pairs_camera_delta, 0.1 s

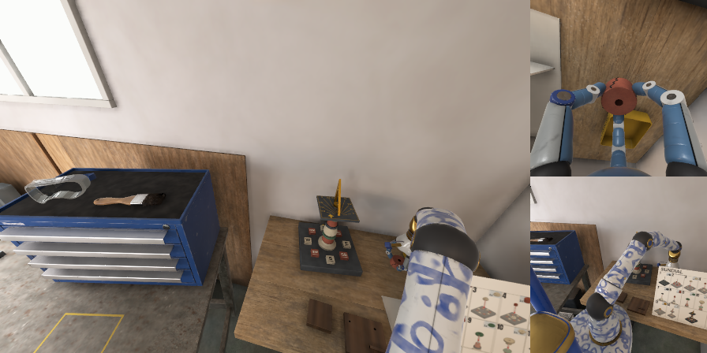R 542 345 758, 1 82 57, 44 -51 74, 43, tips 0 -29 147, 26 16 147, -25 15 146. Base. Camera 770, 0 -85 -53

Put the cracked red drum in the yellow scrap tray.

position x=+18 y=-23 z=+0 rotation rx=+1.9 ry=+8.3 rz=+5.2 grip=-14 thumb thumb_x=+0 thumb_y=+15 thumb_z=-5 index index_x=-18 index_y=-11 index_z=-8 middle middle_x=+16 middle_y=-10 middle_z=-7 | base forward=+0 left=+0 turn_left=+0.0
